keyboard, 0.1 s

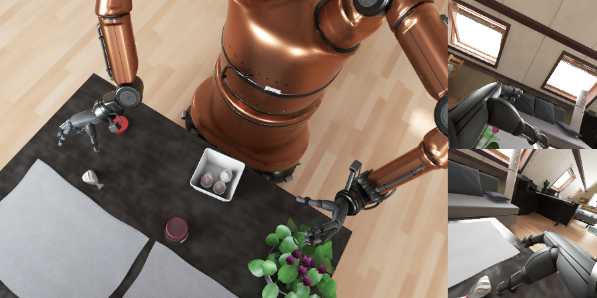R -276 1010 430, -19 81 -55, -98 -14 13, 81, tips 13 -8 104, 20 85 106, 5 87 106, -8 33 57. L 283 832 205, -100 4 0, 2 40 92, 81, tips 13 10 103, 18 -89 104, 3 -89 105, -11 -90 102. Camera 1597, 11 91 39, 99 -12 0

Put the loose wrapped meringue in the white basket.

R> thumb 1 2 1 index 0 -2 0 middle 0 -2 0
